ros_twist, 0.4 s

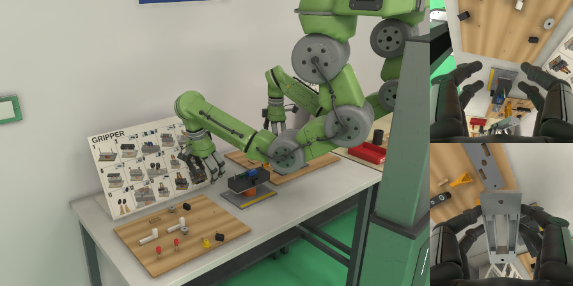R 461 -148 172, 0 -2 -100, -85 53 -1, 52, tips 18 -34 146, 18 34 146, -18 34 146, -18 -34 146. L 424 249 189, 3 -26 -97, 100 9 0, 59, tips 18 38 147, 18 -38 146, -18 -38 147, -18 37 146. Base. Camera -383 977 762, 67 -63 -40, -69 -72 -2

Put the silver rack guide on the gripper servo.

right_twist: {linear: {x: -0.040, y: 0.248, z: 0.004}, angular: {x: 0.00, y: -0.01, z: 0.78}}
right_gripper: {position: 0.037}
right_thumb: {thumb_x: 0.000, thumb_y: 0.000, thumb_z: 0.000}
right_index: {index_x: 0.000, index_y: 0.000, index_z: 0.000}
right_middle: {middle_x: 0.000, middle_y: 0.000, middle_z: 0.000}
right_ring: {ring_x: 0.000, ring_y: 0.000, ring_z: 0.000}
left_twist: {linear: {x: 0.000, y: 0.001, z: 0.000}, angular: {x: 0.00, y: 0.00, z: 0.00}}
left_gripper: {position: 0.059}
left_thumb: {thumb_x: 0.000, thumb_y: 0.000, thumb_z: 0.000}
left_index: {index_x: 0.000, index_y: 0.000, index_z: 0.000}
left_middle: {middle_x: 0.000, middle_y: 0.000, middle_z: 0.000}
left_ring: {ring_x: 0.000, ring_y: 0.000, ring_z: 0.000}
cmd_vel: {linear: {x: 0.000, y: 0.000}, angular: {z: 0.000}}
